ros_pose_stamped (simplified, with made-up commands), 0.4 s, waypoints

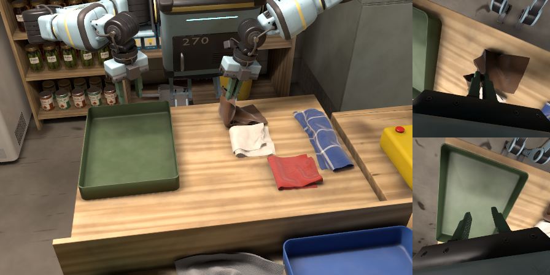R 453 -280 153, 0 -2 -100, -50 87 -1, 45. L 403 24 92, 4 -27 -96, -16 95 -28, 7. Base. Camera 1527 -199 832, -78 10 -62, 14 99 -1
right_pose: {position: {x: 0.4531, y: -0.2797, z: 0.1526}, orientation: {x: 0.260, y: -0.966, z: 0.008, w: 0.001}}
right_gripper: {position: 0.0450}
left_pose: {position: {x: 0.4032, y: 0.0242, z: 0.0922}, orientation: {x: -0.080, y: 0.987, z: -0.139, w: 0.008}}
left_gripper: {position: 0.0072}
base: {forward: 0.0000, left: 0.0000, turn_left: 0.000}

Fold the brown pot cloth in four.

right_pose: {position: {x: 0.4530, y: -0.2797, z: 0.1526}, orientation: {x: 0.260, y: -0.966, z: 0.008, w: 0.001}}
left_pose: {position: {x: 0.3964, y: 0.0621, z: 0.0731}, orientation: {x: -0.090, y: 0.973, z: -0.213, w: 0.014}}
left_gripper: {position: 0.0079}
base: {forward: 0.0000, left: 0.0001, turn_left: 0.000}
